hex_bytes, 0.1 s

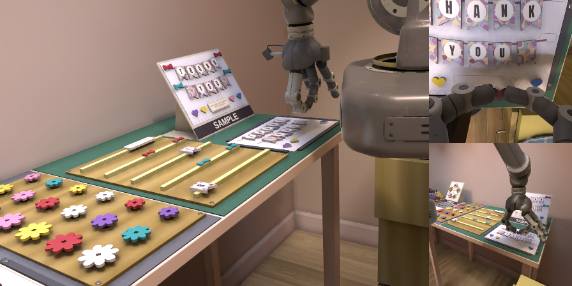R 202 270 1085, 5 100 6, 58 -8 81, 10, tips 0 -19 158, 30 116 164, 0 15 160, -30 116 164. Camera 321, -3 30 95, 100 9 0

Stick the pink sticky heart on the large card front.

7D788188B7D68007FCF43800800800800800800800800800800800800
